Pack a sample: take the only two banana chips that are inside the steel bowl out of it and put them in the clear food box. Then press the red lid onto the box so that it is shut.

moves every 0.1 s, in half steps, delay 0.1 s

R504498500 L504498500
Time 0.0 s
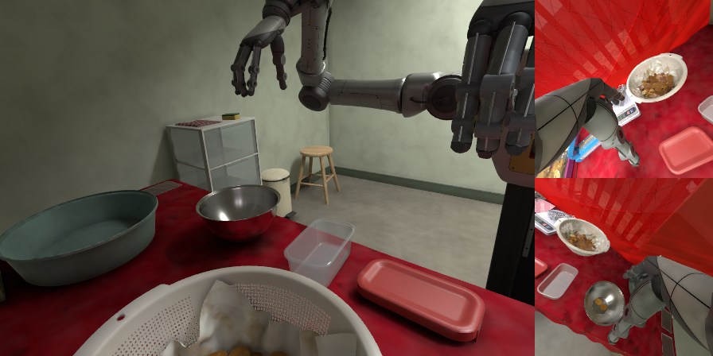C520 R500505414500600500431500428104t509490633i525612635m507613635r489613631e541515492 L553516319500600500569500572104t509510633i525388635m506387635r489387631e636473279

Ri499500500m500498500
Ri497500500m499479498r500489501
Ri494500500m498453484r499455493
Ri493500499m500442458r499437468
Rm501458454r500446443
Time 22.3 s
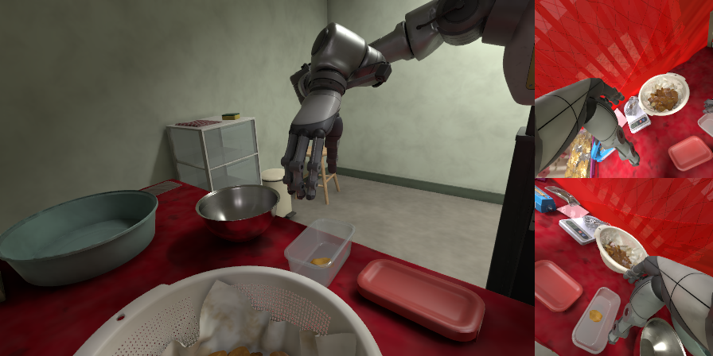C520 R520543365500600500443500418104t509490633i524612635m507612636r489611631e533508474 L553474319500600500569500572104t509510633i525388635m506387635r489387631e636430279

R536508472500504502500
R554518456500506500500
R570522442500508500500
R579526435500508500500
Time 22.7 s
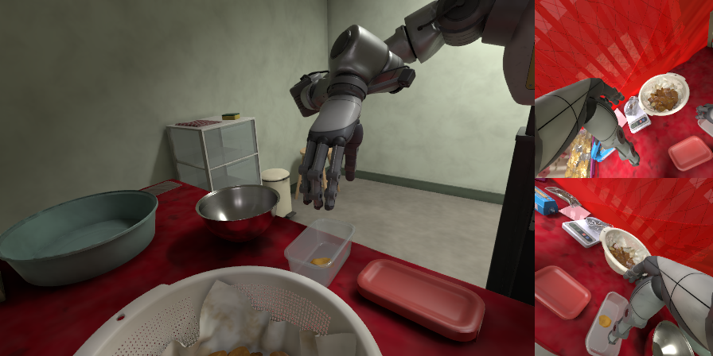C520 R529547358500600500440500420104t509490633i524612635m507613636r489613631e532516466 L553473319500600500569500572104t509510633i525388635m506387635r489387631e636430279

R581528433500508500500
R576538437500508500500
R570552442500510500500
R558570453500508500500
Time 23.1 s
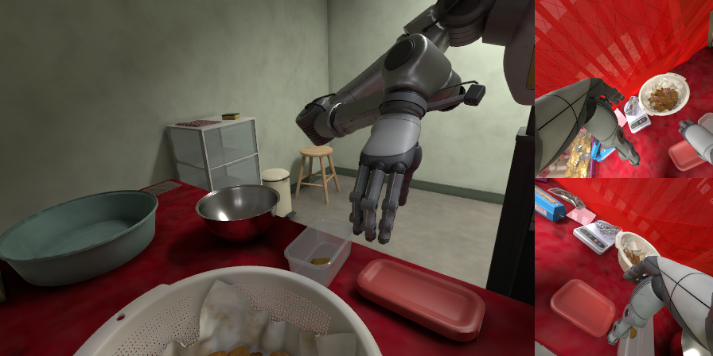C520 R543553345500600500435500424104t509490633i524612635m507613636r489613631e534532444 L553474319500600500569500572104t509510633i525388635m506387635r489387631e636430280

R545580465500508500500e538552466
R526574483e529534492
R511558495
R502534500
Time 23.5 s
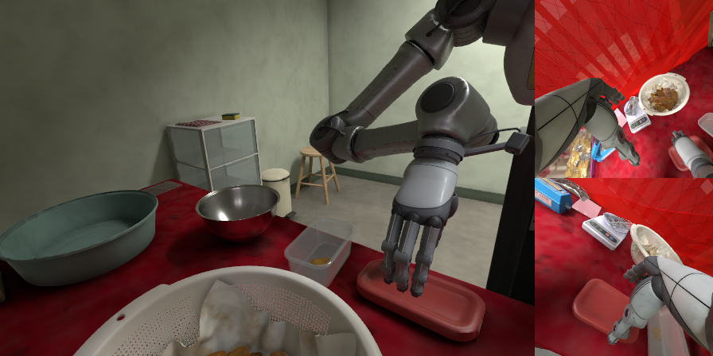C520 R553569337500600500431500428104t509490633i524612635m507613636r489613631e542544436 L553474319500600500569500572104t509510633i525388635m506387635r489387631e636430280

hold
R502500500
hold
hold
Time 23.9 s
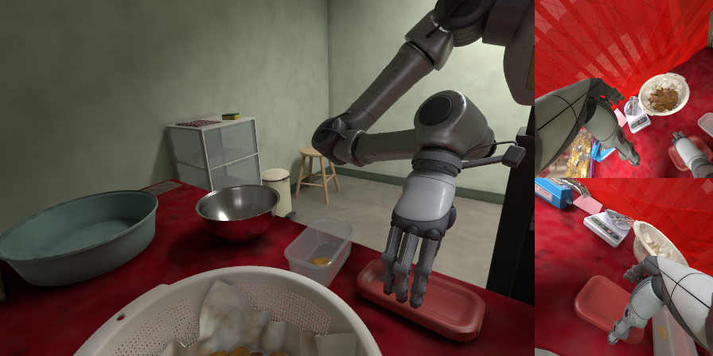C520 R553574337500600500431500428104t509490633i524612635m507613636r489613631e543545437 L553473319500600500569500572104t509510633i525388635m506387635r489387631e636430280

R502510500
R500526500
R500532500
R502530500
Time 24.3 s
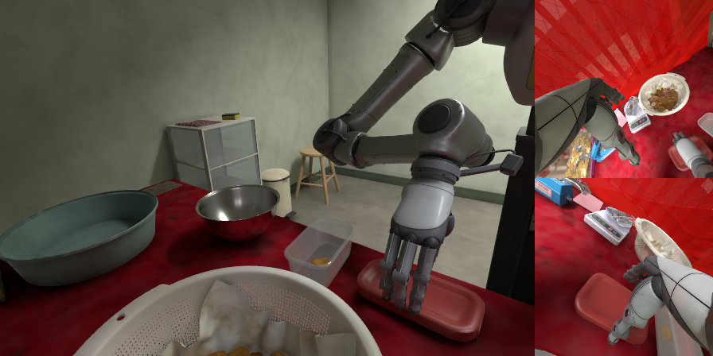C520 R552578337500600500431500428104t509490633i524612635m507613636r489613631e544546438 L553474319500600500569500572104t509510633i525388635m506387635r489387631e636430280

R502528502
R502526500
R502516500
R504504500
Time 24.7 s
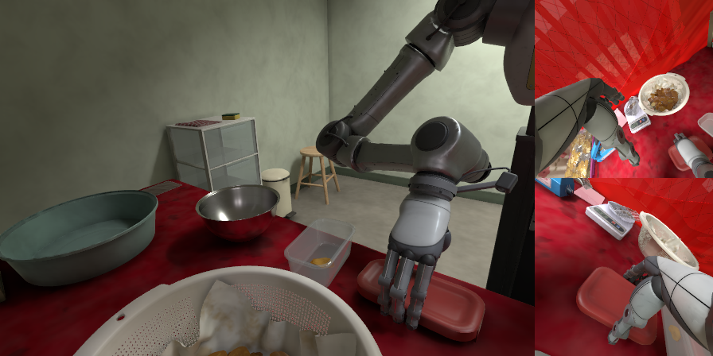C520 R552583337500600500431500428104t509490633i524612635m507613636r489613631e547548440 L553473319500600500569500572104t509510633i525388635m506387635r489387631e636430280

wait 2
Rt500503501i500497501m500499500r500499500
Rt501507501i500494501m500496500r500496500
Rm500495500r500495500
Rt500501500i500499500r500495500
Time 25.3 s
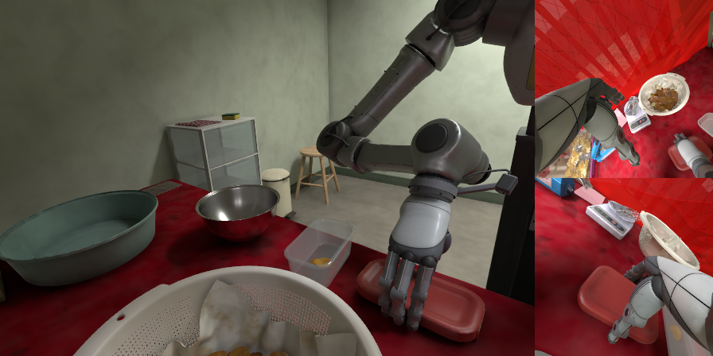C520 R552584337500600500431500428102t509492634i524609636m507611636r489612631e547548440 L553473319500600500569500572104t509510633i525388635m506387635r489387631e636430280

Rt500498500i500502500m500496500r500495500
Rm500495500r500495500
Rr500495500
Rm500501500r499500500
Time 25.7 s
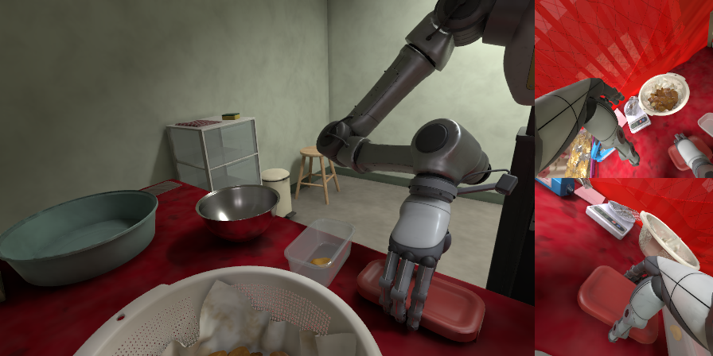C520 R552584337500600500431500428101t509491633i525610636m507606635r489606631e547548441 L553473319500600500569500572104t509510633i525388635m506387635r489387631e636430280

Rt500510502i500496501m500499500r500499500
Rt501519503i500492502m500497500r500498500
Rt500525503i500488502m500493500r501496501
Rt500522503m500492500r500495501
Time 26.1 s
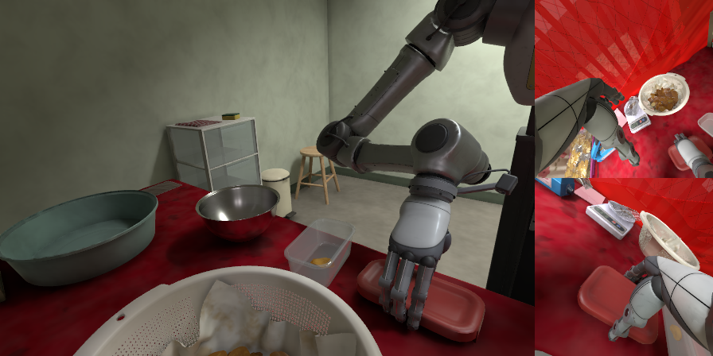C520 R552584337500600500431500428098t509493634i525609636m506606635r488605631e547548440 L553473319500600500569500572104t509510633i525388635m506387635r489387631e636430280

Rt499521502i499489502m500491500r500494501
Rt499521502r500495501
Rt499521502
Rt499521502
R502482500500498500500t499521502
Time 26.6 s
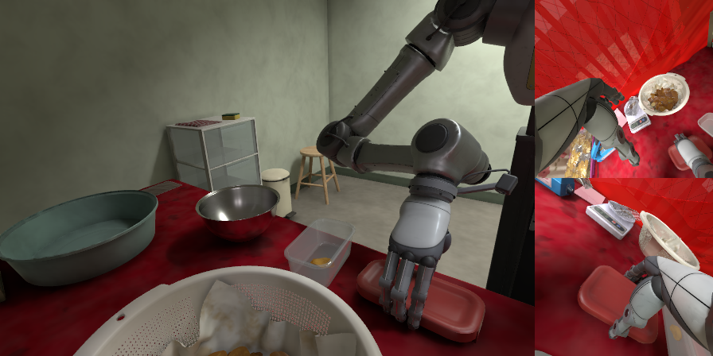C520 R552584337500600500431500428094t510496634i524606636m507605635r489605632e547548440 L553473319500600500569500572104t509510633i525388635m506387635r489387631e636430280

R502462500500494500500t499521502e479480493
R502452498500484500500t499521502r500496500
R502450498500472500500t499520502i500490502
R502450500500464500500t499520502
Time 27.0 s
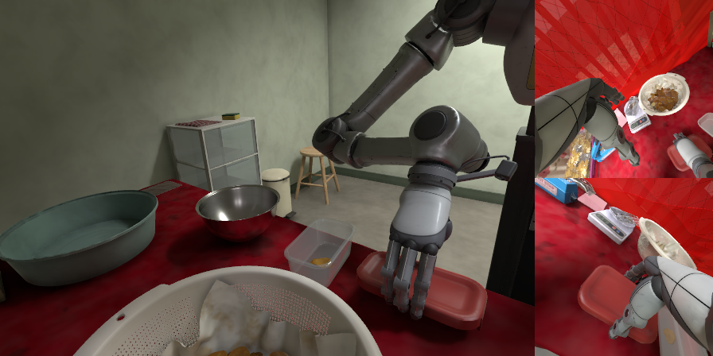C520 R552578337500600500435500424094t510496634i524606636m507605635r489605632e543544440 L553473319500600500569500572104t509510633i525388635m506387635r489387631e636430280

R502450500500462500500t498520502r500495501
R502450502500462500500t498521502i500491502
R500450502500462500500t498521502
R493452507500462500500t498521502r500496500
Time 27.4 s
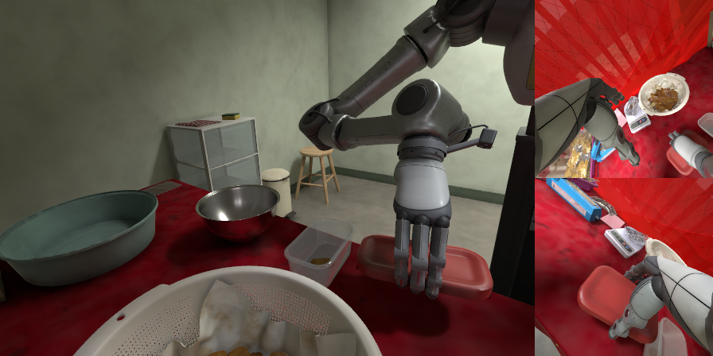C520 R552568337500600500459500409094t510495634i525606636m507605635r489605632e535534443 L553474319500600500569500572104t509510633i525388635m506387635r489387631e636430280

R488458515500464498500t498521502
R481466522500464498500t498521502i499490502
R472476527500464500500t498521502r500495501
R468484530498462500500t498520502
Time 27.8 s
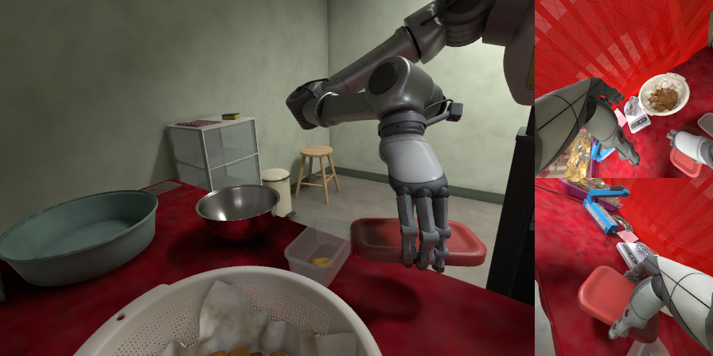C520 R549559340500600500486500401094t510495634i525607636m507605635r489605631e527519449 L553474319500600500569500572104t509510633i525388635m506387635r489387631e636430280

R468492532500462498500t498520502
R468498534500464498500t498521502
R468500532500464500500t498521502r500496500
R466498532500464500500t498521502
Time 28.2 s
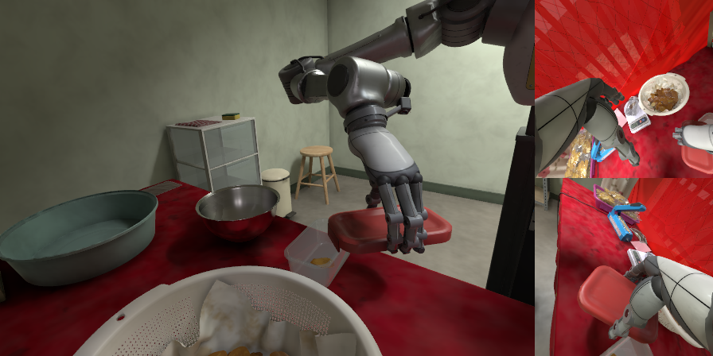C520 R542557347500600500515500401094t509495634i525607636m507605635r489605632e524503459 L553473319500600500569500572104t509510633i525388635m506387635r489387631e636430280

R468498534500464500500t498521502
R468496534500462500500t498521502r500495501
R468498532502462500500t497520502
R468498532502464500500t497520502
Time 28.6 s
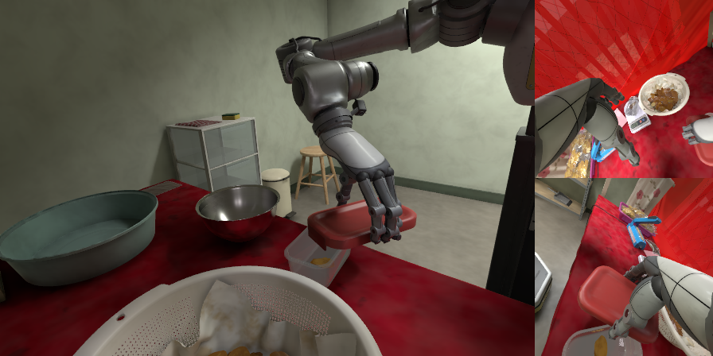C520 R535557354500600499542499409094t510495634i525607636m507605635r489605631e523490462 L553473319500600500569500572104t509510633i525388635m506387635r489387631e636430279

R470498533502464500500t497521502
R470498533502462500500t497521502r500496500
R470498533500462500500t497521502
R470502531500462500500t497520502
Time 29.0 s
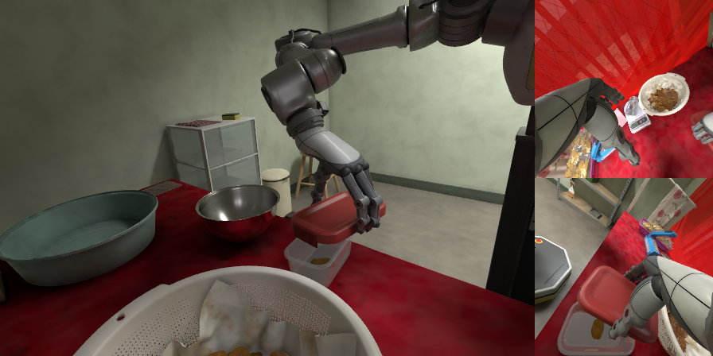C520 R528557360500600500562500422094t510495634i525607636m507605635r489605632e522487462 L553473319500600500569500572104t509510633i525388635m506387635r489387631e636430279

R470508531502464500500t497520502r500495501
R479520524504474500500t497520502
R490532513t497520502i500491502e496518483
R497526508502498500500t497520502e497510490
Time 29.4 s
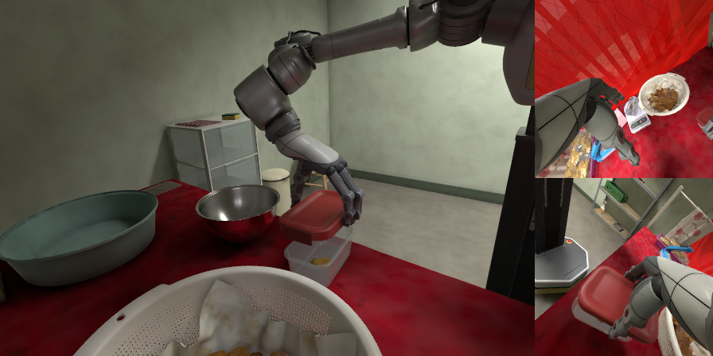C520 R521559367500600499581499441094t509495634i525607636m507605635r489605631e522488460 L553473319500600500569500572104t509510633i525388635m506387635r489387631e636430279

Rt497520502r500496500e499506494
Rt497520502
Rt496520502
Rt496520502r500495501
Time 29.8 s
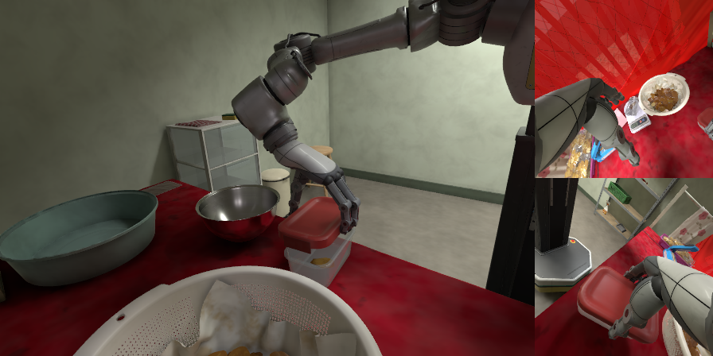C520 R520563368500600500582500443095t509495634i525607636m507605635r489605631e522489460 L553473319500600500569500572104t509510633i525388635m506387635r489387631e636430279

R502506498496500498500t496520502
R502514500493500493500t496520502
R502520500493500491500t496520502
R502524502495500491500t496520502r500496500
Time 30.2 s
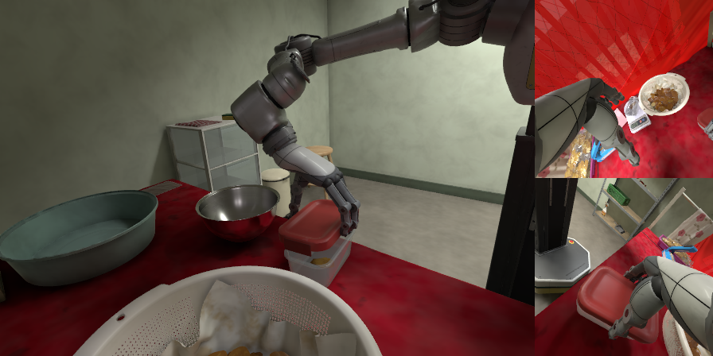C520 R520565368503600497582496443095t509495634i525607636m507605635r489605632e522491460 L553474319500600500569500572104t509510633i525388635m506387635r489387631e636430279

R502524502t496520502
R502520500t496520502
R504510499500500500500t496520502r500495501
R506504499t496520502
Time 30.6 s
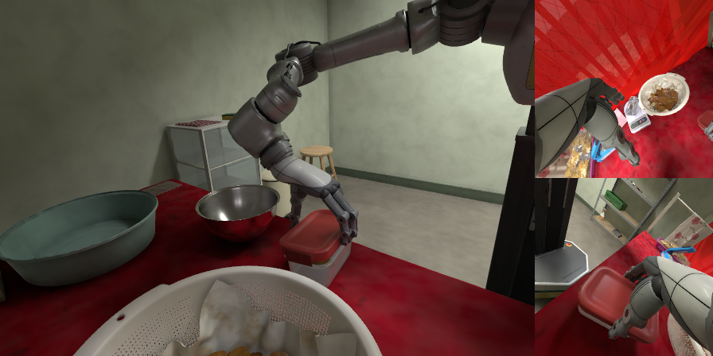C520 R520570368507600495582491443095t509495634i525607636m507605635r489605631e523495459 L553474319500600500569500572104t509510633i525388635m506387635r489387631e636430279

R506500497t496520502
R506500497500500502500t496520502
R506502497503500504500t496520502r500496500
R508504497505500509500t496520502
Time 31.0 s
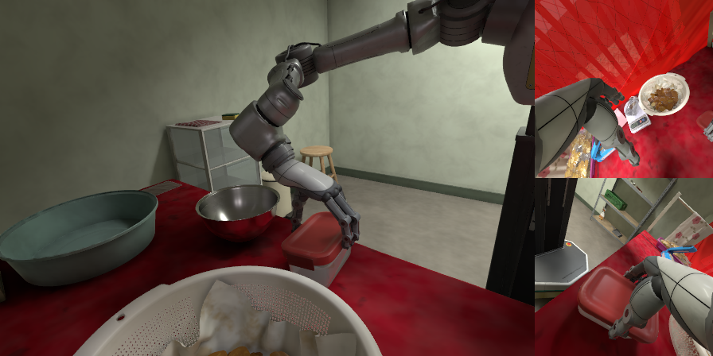C520 R521571367507600495582492443095t509495634i525607636m507605635r489605632e523496459 L553473319500600500569500572104t509510633i525388635m506387635r489387631e636430279

R506504497505500509500t496520502
R506506499505500509500t496520502r500495501
Rt496520502
R502498500502500502500t495520502
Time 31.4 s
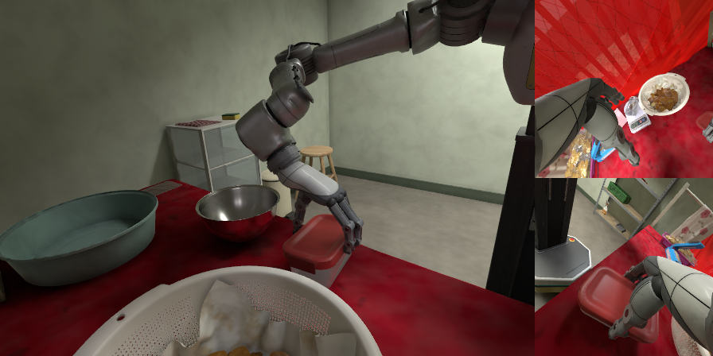C520 R521573367502600499582498443095t509495634i525607636m507605635r489605631e522496458 L553473319500600500569500572104t509510633i525388635m506387635r489387631e636430279

Rt495520502
R502498500t495520502r500496500
Rt495520502
Rt495520502m501492501
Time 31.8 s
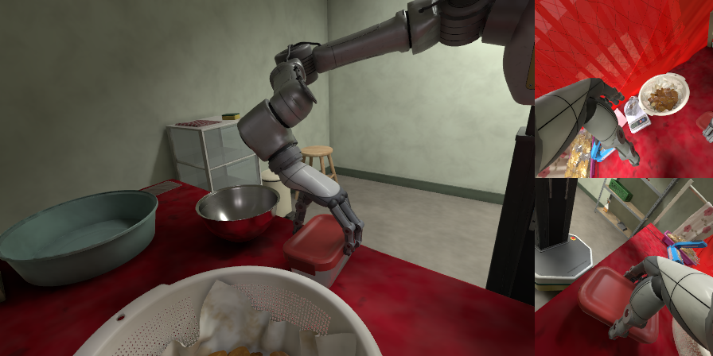C520 R521573367500600500582500443095t509495634i525607637m507605636r489605632e522496458 L553473319500600500569500572104t509510633i525388635m506387635r489387631e636430279

Rt497512501i499495501m500495500r500497501
Rt499502500i500499500m500499500r500499500
Rt500499500i500501500m500501500r500501500
Rm500501500
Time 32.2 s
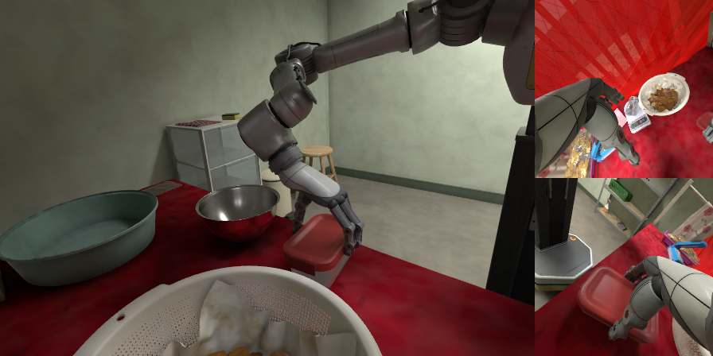C520 R521573367500600500582500443096t509494634i525607636m507605636r489605632e522496458 L553473319500600500569500572104t509510633i525388635m506387635r489387631e636430279

Rt500500501i500501500m500501500r500501500
Rm500501500r500502500
Rt500499500m500503500r500503500
hold
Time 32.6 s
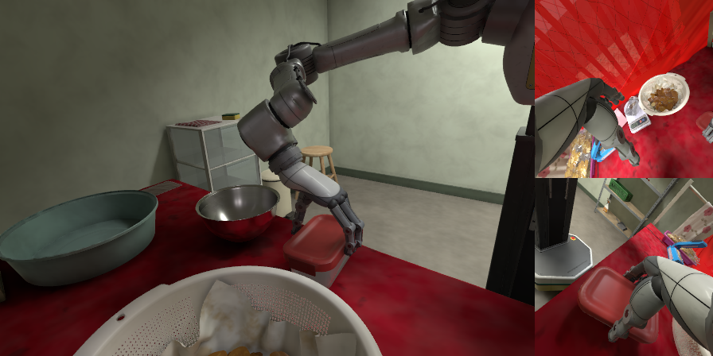C520 R521573367500600500582500443100t509492633i525609636m507607636r489607631e522496458 L553473319500600500569500572104t509510633i525388635m506387635r489387631e636430279

hold
Ri500499500
Ri500498500
hold
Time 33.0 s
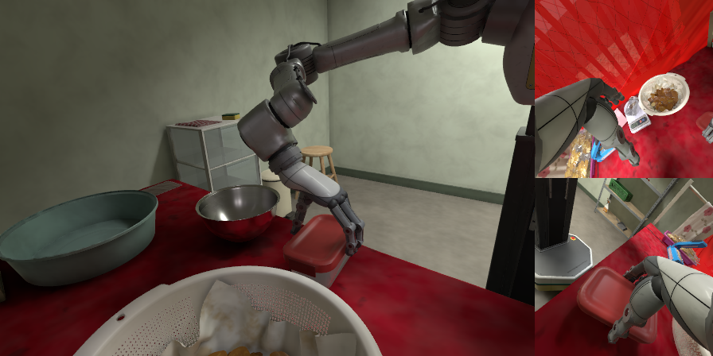C520 R521573367500600500582500443102t509491633i525608636m507609636r489609631e522496458 L553473319500600500569500572104t509510633i525388635m506387635r489387631e636430279

Ri500501500
Ri500501500
hold
R504486500t501504500i500498499m500498499r500498500
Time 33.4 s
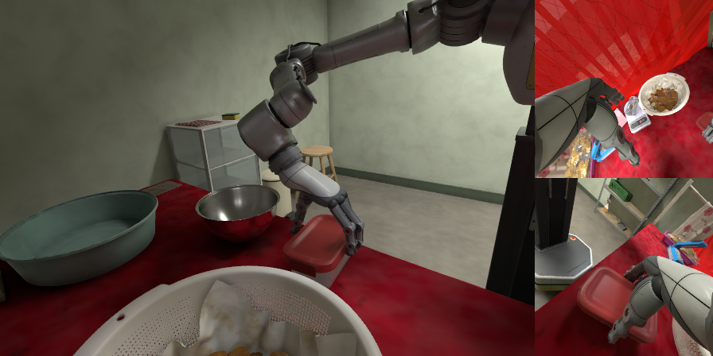C520 R521573367500600500582500443102t509491633i525609636m507609636r489609631e522496458 L553473319500600500569500572104t509510633i525388635m506387635r489387631e636430279

R504458500t501507500i500495499m500495499r500494500
R502446498t502509500i500493499m500492499r500491500
R499466494t502510500i500491500m500490500r500489500
R497492494t502510500i500490500m500489500r500489500
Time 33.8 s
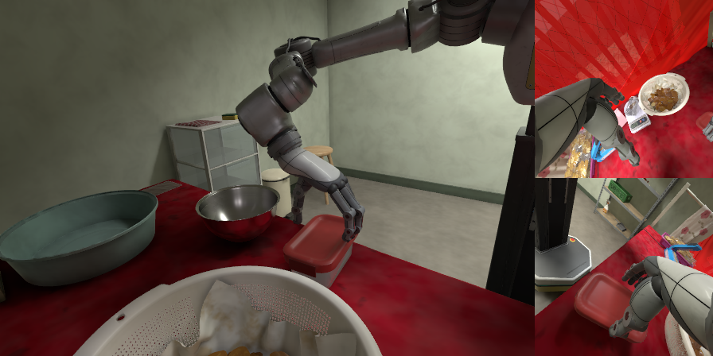C520 R521566367500600500582500443090t510498634i525603635m507604635r489603631e522492459 L553473319500600500569500572104t509510633i525388635m506387635r489387631e636430279

R499502496t501506500i500494500m500494500r500495500
Rt501506500i500495500m500495500r500495500
R504500500t500503500i500498500m500499500
R504500500t501515500i499492500m500496500
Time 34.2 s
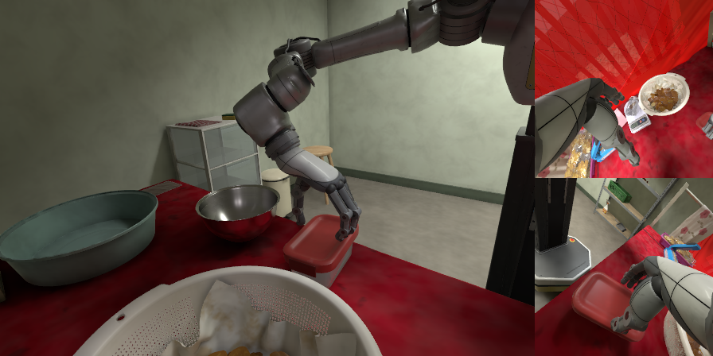C520 R520566366500600500582500443071t512507634i525594635m507594635r489594631e522492458 L553474319500600500569500572104t509510633i525388635m506387635r489387631e636430279

R502502500t500502500i500497500m500498500
R502502500t500506500i500496500m500497500
Rt499496500i500502500
R504500500
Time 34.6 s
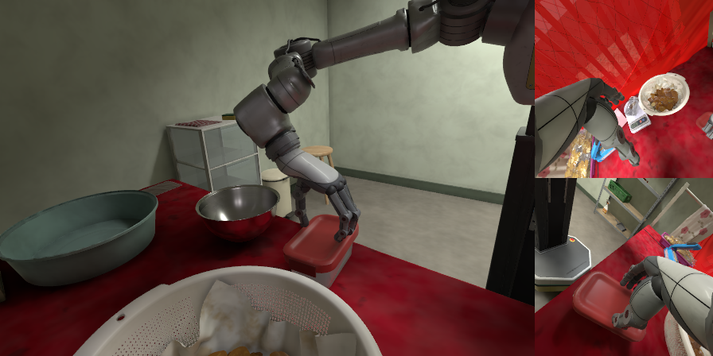C520 R520567366500600500582500443059t513514634i525589635m507591635r489591631e522493458 L553473319500600500569500572104t509510633i525388635m506387635r489387631e636430279

R504502500
R502502500
R502504500t500499500
R504510500
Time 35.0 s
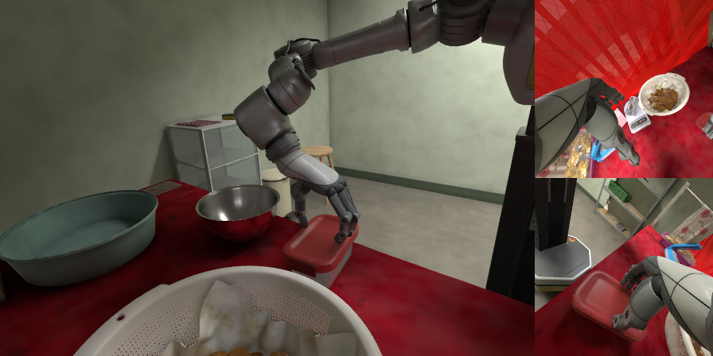C520 R520567366500600500582500443062t512512634i525590635m507590635r489591631e522493458 L553473319500600500569500572104t509510633i525388635m506387635r489387631e636430279

R504514500
R502516500
R502522500e499512492
R502530502m500501501e499512492
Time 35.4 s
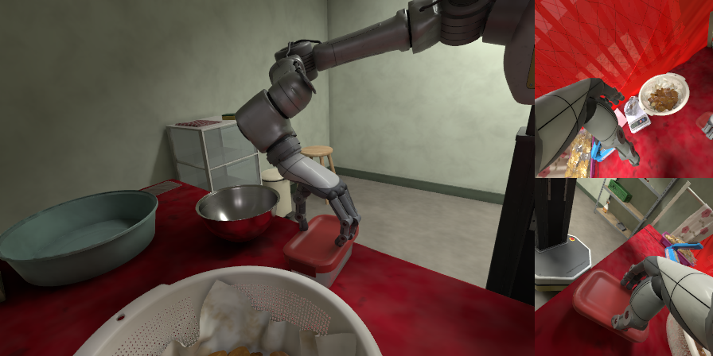C520 R521569366500600500582500443062t512511634i525590635m507589635r489591631e522494457 L554473319500600500569500572104t509510633i525388635m506387635r489387631e636430279

R500536502
R500540502
R500542502t500502501i500501501m499502502
hold
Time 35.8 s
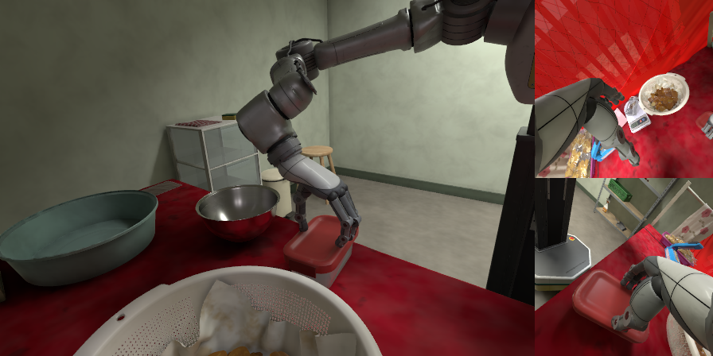C520 R521569366500600499582500443063t512510633i525589635m507589634r489591631e521494457 L554473319500600500569500572104t509510633i525388635m506387635r489387631e636430280

Ri500502501m499503502
hold
R498502500500500500500t500503501i501502501 L496502498
Ri501503501m499504502
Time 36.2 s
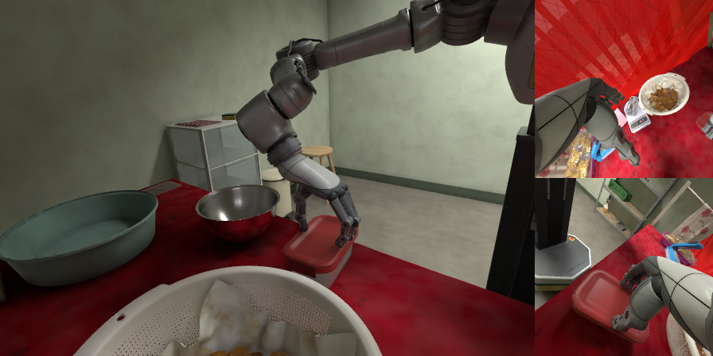C520 R521569366500600500582500443062t512511634i525589635m507589635r489591631e521494457 L554473319500600500569500572104t509510633i525388635m506387635r489387631e635431280

hold
R504504500i500499500
Rt500500499
hold
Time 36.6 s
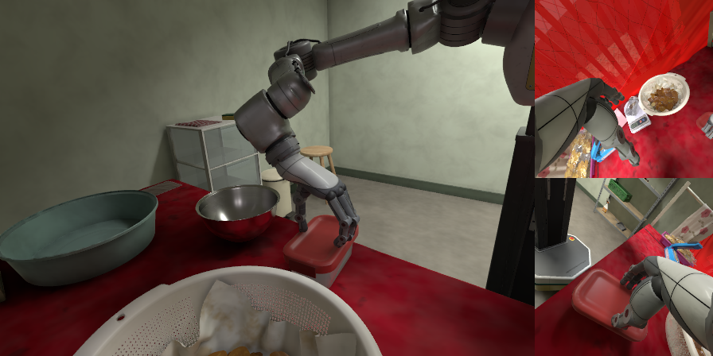C520 R520569365500600499582500443063t512512635i526591636m506591636r489591631e521494457 L553474319500600500569500572104t509510633i525388635m506387635r489387631e636431279

R502500500i499499500m500502501
Rt500500499
R502488500t500497500i500502499m500504500r500502500
R502448500t499494500i500506499m500508500r500505500
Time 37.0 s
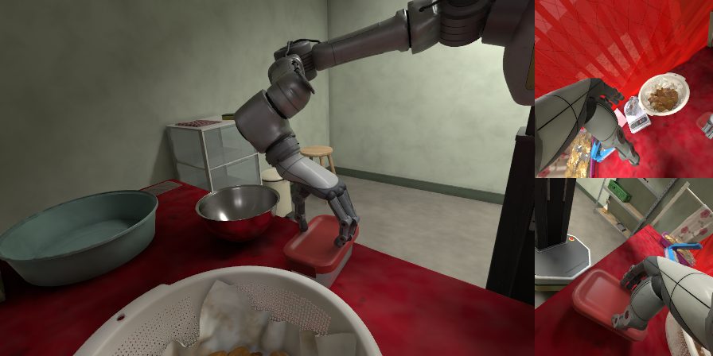C520 R520569366500600499582499443062t512512633i525590636m506591636r489591631e521494457 L553474319500600500569500572104t509510633i525388635m506387635r489387631e636430279

R501408504t498491501i500509500m500508500r500508500
R498396520t498489500i500510500m500508499r500510500
R487404539t498489500i500510500m500508499r500511500
R476422562t498489500i500507501m500510500r500510500e513436540
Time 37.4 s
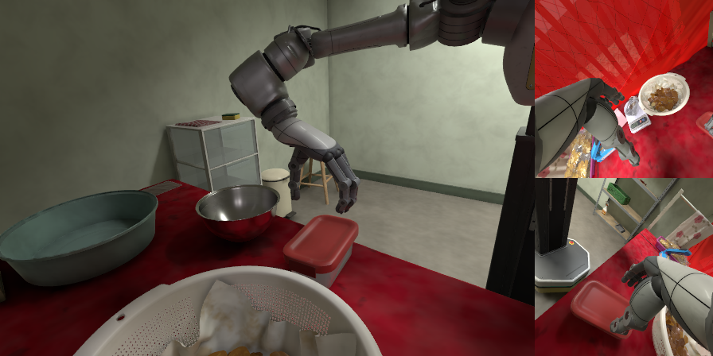C520 R519551368499600499582500443083t511502634i525601635m506601636r489601632e522485461 L553474319500600500569500572104t509510633i525388635m506387635r489387631e636430279

R468440581t498490499i500509500m500510500r500509500
R465454590r500507500
R467464591i500504499
R473470575
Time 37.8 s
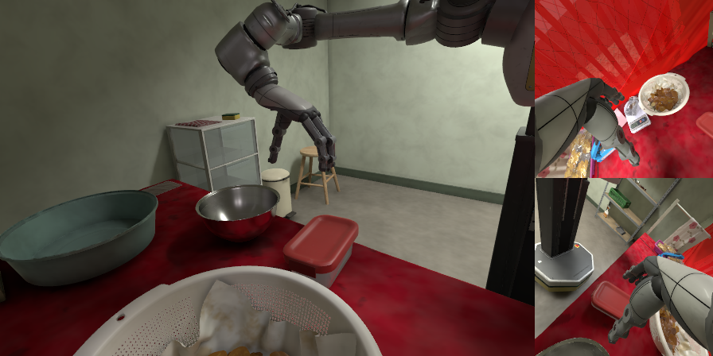C520 R513540383499600499582500443104t509491633i525611635m506612636r489611632e527471472 L553474319500600500569500572104t509510633i525388635m506387635r489387631e636431279

R479478556
R488488529i500501500
R499496510
hold
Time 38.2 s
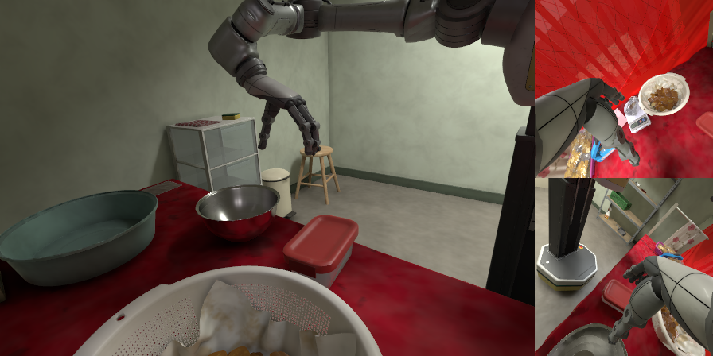C520 R508535395500600499582500443104t509490633i525613635m506612635r489613632e531464478 L553474319500600500569500572104t509510633i525388635m506387635r489387631e636431279

hold
hold
hold
hold
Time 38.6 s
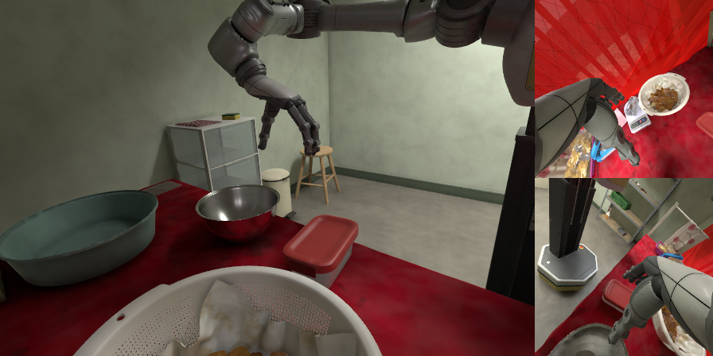C520 R508535396500600499582500443104t509490633i525611635m506612635r489613632e531464478 L553474319500600500569500572104t509510633i525388635m506387635r489387631e636431279

hold
hold
L504498500
hold
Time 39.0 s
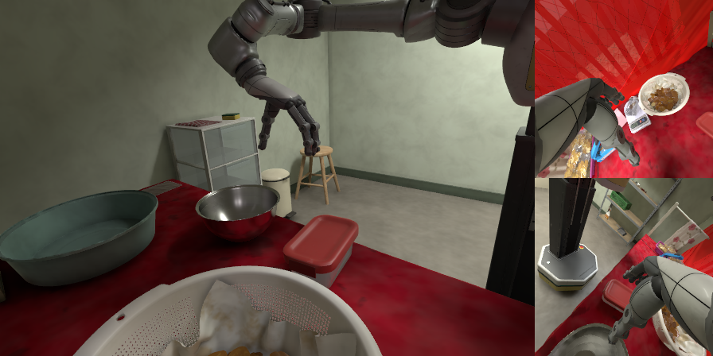C520 R508535396500600500582500443104t509490633i525611635m506612635r489613632e531464478 L553474319500600500569500572104t509510633i525388635m506387635r489387631e636431279

done
